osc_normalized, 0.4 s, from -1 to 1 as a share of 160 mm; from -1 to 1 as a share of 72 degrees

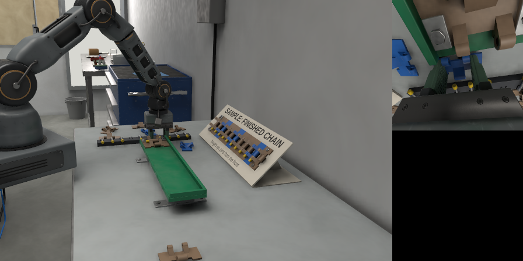R 534 -49 32, 0 0 -100, -87 50 0, 41. Base. Camera -300 -1019 459, 70 65 -29, 69 -72 2

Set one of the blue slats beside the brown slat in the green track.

[-0.075, -0.091, 0.462, -0.005, -0.003, -0.274, 0.32, 0.000, 0.000, 0.000]
